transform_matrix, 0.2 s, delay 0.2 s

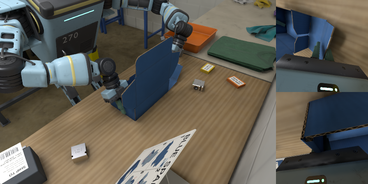R 552 -136 24, 44 -2 -90, 3 100 -1, 9. L 544 211 49, -2 -57 -82, 2 82 -57, 15. Base. Camera 938 -478 595, -49 55 -68, 77 64 -4
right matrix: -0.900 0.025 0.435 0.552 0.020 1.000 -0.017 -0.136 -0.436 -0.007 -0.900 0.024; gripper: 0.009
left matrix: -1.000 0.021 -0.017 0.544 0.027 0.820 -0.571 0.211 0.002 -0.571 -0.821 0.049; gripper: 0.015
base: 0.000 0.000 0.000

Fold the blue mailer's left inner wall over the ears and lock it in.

right matrix: -0.891 0.023 0.454 0.553 0.017 1.000 -0.017 -0.136 -0.454 -0.007 -0.891 0.014; gripper: 0.000
left matrix: -1.000 0.023 -0.016 0.546 0.028 0.822 -0.569 0.218 0.000 -0.569 -0.822 0.032; gripper: 0.000
